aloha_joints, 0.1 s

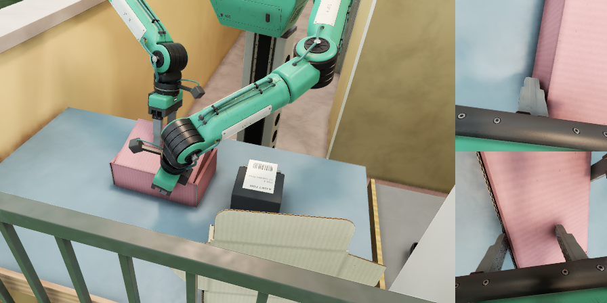R joints 99 11 -123 90 85 -54 -19, 633 -5 893, 24 4 -97, 95 17 25, 70. L joints 74 12 -90 42 105 -72 -54, 753 73 832, -10 -37 -92, -97 -17 18, 0. Torso joints 667. Base. Camera 1261 472 1461, -71 -32 -62, -45 89 6
[1.294, 0.210, -1.570, 0.725, 1.827, -1.248, -0.945, 0.00, 1.735, 0.200, -2.144, 1.563, 1.479, -0.944, -0.324, 0.64, 0.667, 0.000, 0.000, 0.000]

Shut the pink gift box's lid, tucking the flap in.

[1.294, 0.210, -1.570, 0.725, 1.827, -1.249, -0.945, 0.00, 1.699, 0.190, -2.105, 1.482, 1.634, -1.028, -0.472, 0.70, 0.667, 0.000, 0.000, 0.000]
